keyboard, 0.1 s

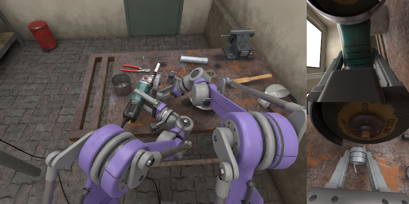R 32 645 519, -67 71 20, 28 0 96, 35. L -71 559 442, -79 -3 61, -6 100 -3, 60. Camera 665, 0 80 60, 100 0 0

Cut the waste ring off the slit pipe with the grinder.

R> x35 L> x10
